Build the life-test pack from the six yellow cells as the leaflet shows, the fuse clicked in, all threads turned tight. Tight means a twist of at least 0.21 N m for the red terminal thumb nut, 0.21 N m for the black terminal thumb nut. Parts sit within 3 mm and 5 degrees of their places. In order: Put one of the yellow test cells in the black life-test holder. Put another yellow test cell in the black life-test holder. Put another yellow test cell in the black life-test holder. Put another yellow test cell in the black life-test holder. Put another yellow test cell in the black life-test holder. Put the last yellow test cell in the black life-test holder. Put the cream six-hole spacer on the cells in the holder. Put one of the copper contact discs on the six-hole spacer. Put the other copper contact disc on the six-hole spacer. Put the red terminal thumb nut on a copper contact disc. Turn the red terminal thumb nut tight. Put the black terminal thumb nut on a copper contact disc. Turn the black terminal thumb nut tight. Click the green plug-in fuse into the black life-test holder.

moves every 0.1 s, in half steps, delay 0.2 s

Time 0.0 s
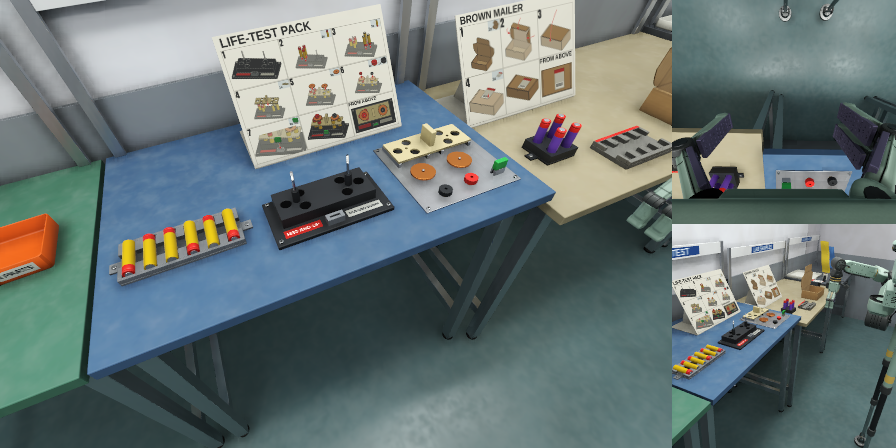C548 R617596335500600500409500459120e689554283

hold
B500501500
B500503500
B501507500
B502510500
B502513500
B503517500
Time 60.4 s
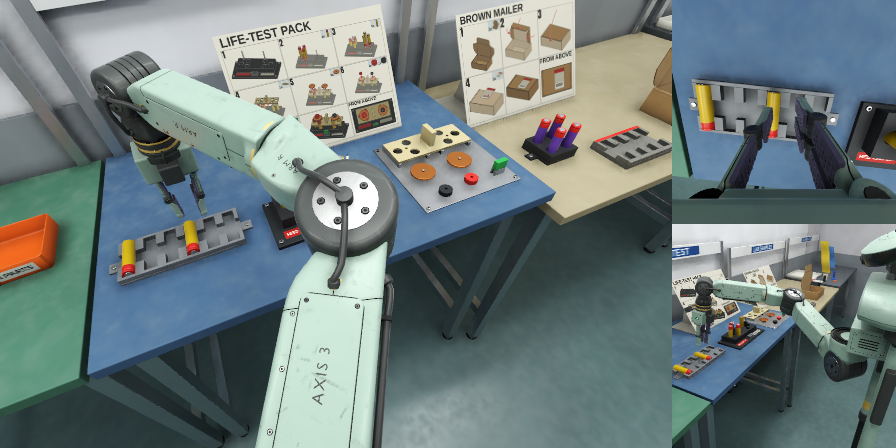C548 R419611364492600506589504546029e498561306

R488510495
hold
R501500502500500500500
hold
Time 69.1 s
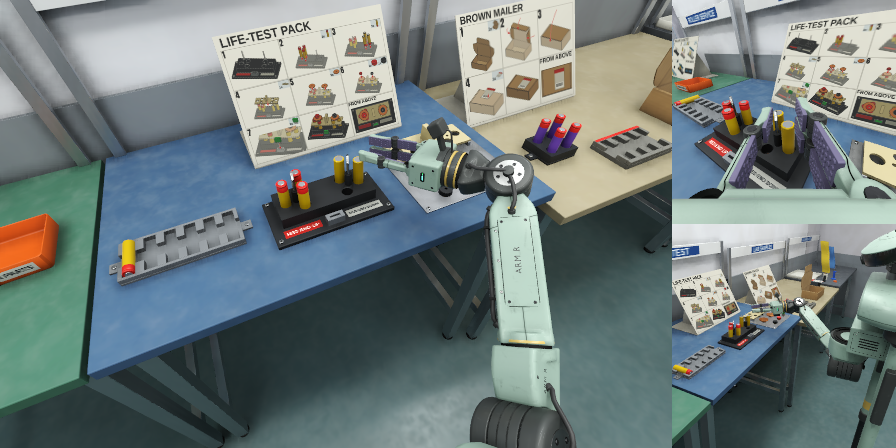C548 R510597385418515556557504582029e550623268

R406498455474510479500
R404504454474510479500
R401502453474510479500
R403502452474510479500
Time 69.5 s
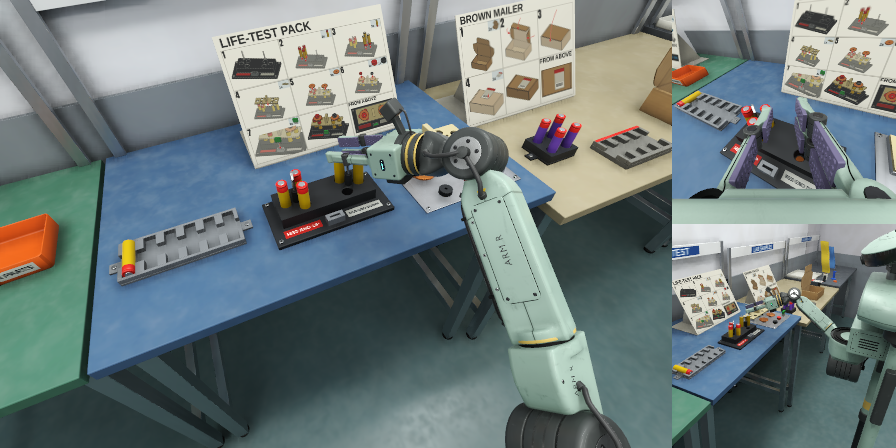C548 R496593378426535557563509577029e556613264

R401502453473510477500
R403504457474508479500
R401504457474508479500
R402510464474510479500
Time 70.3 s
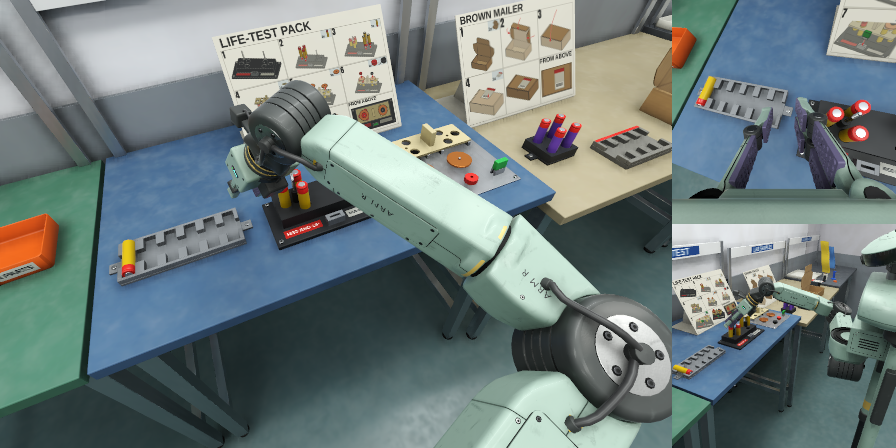C548 R450596359453577544578513561029e548576280

R398530488477510480500
R398532488476510478500
R395532487476510478500
R395530487476510478500
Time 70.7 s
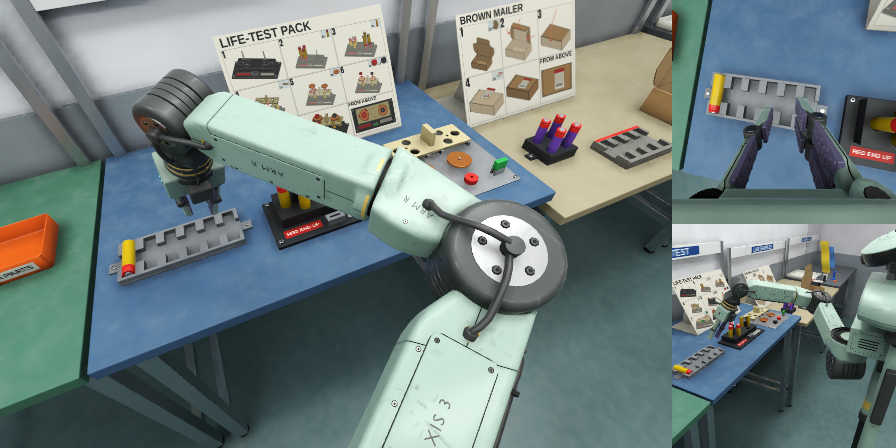C548 R431601356468589532584511554029e526563295

R398530488476510478500
R401528489477510480500
R410526489480508481500
R423522489483508484500
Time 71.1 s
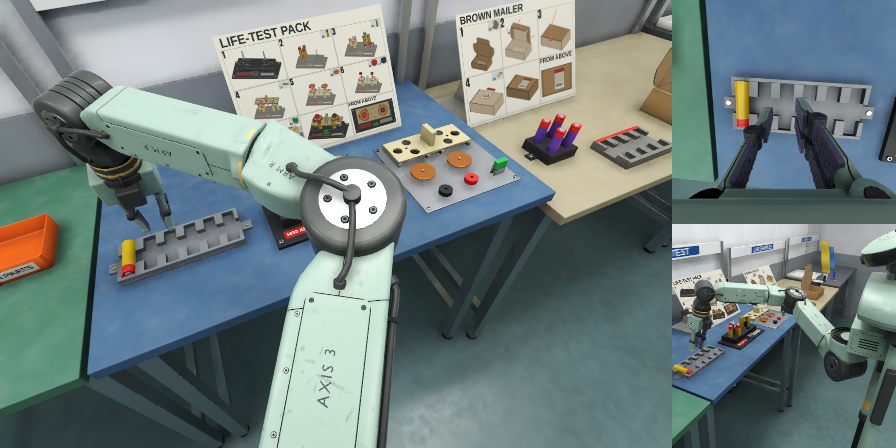C548 R406609353487598514589506544029e495560306

R441518493488506488500
R468510498
R490504498
R502500499500500500500
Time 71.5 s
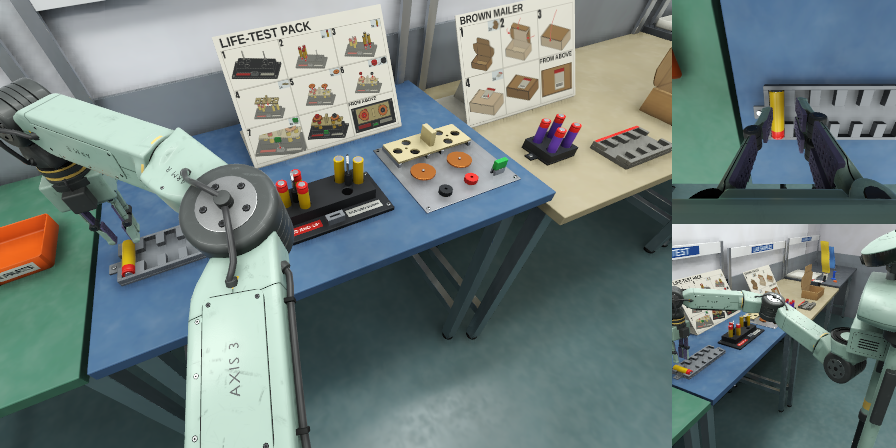C548 R389614351499600501592500539029e469563307

hold
hold
hold
hold
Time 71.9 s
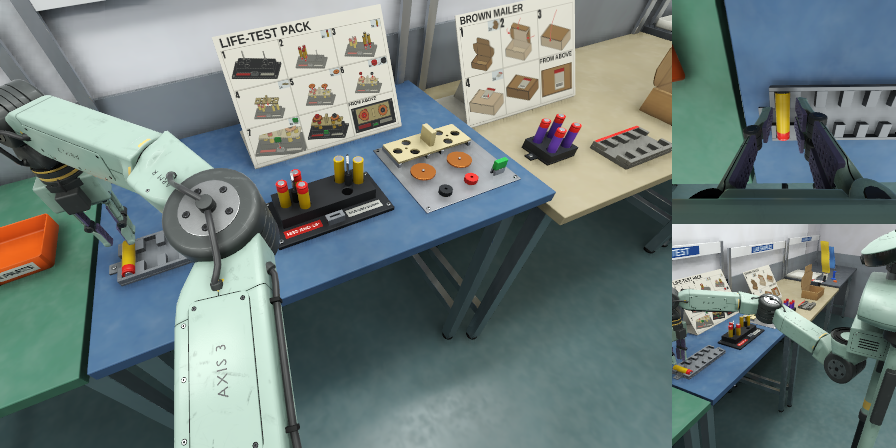C548 R388614351500600500592500538029e466564307

R499510503
R497522504501498502500
R496532502
R496532502500498500500
R496526502
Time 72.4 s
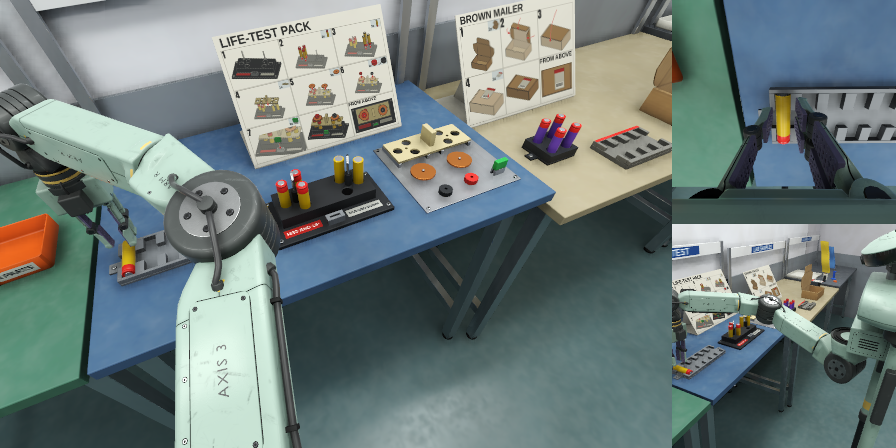C548 R388616351500600500592500539029e467565307

R498520501
hold
hold
hold
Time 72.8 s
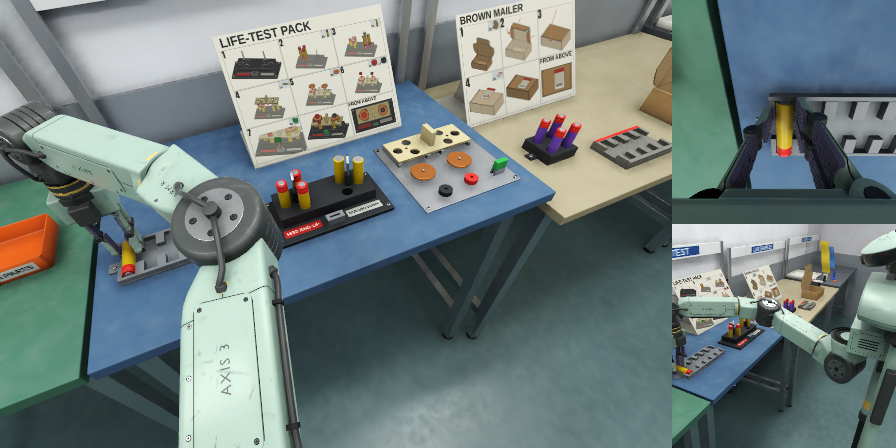C548 R387622352500600500592500540029e467567308

R502506499500500500490
hold
hold
hold
hold
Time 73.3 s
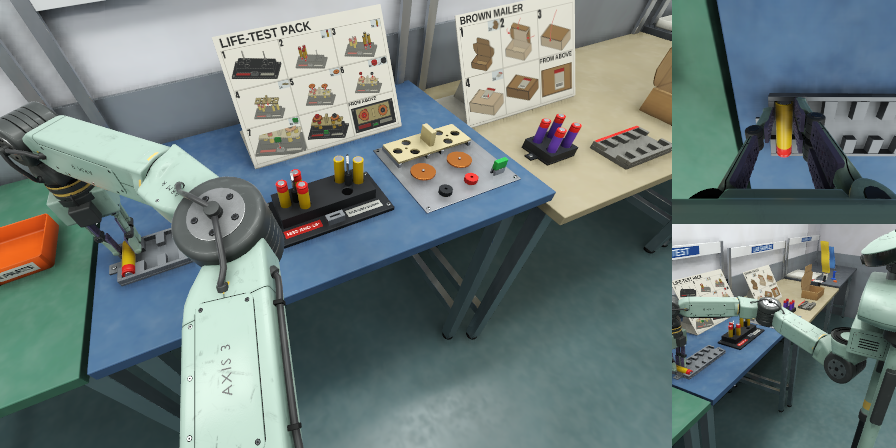C548 R387622352500600501592500540023e467567308

hold
R500504500500500500496
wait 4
R503492501
R507476501503500501500
R521460501506500504500
R538454501512500507500
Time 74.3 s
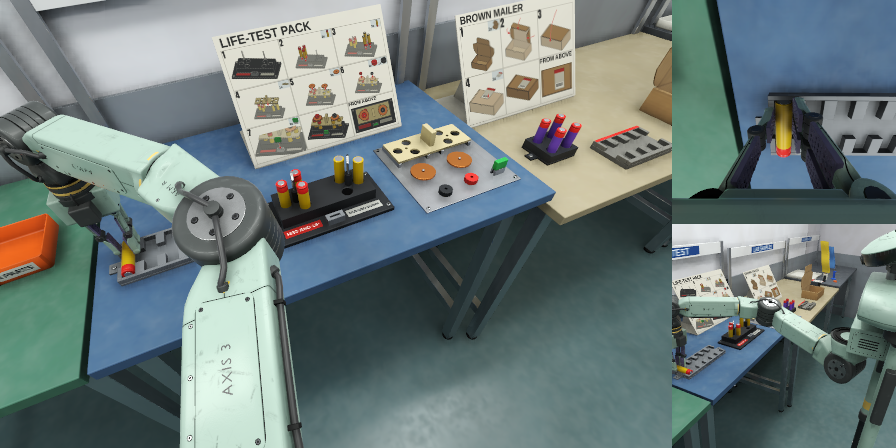C548 R388621352500600501592500540022e467567308

R562452503521500510500e598470496
R582456504526498512500
R594460505528498515500
R600462504530498516500
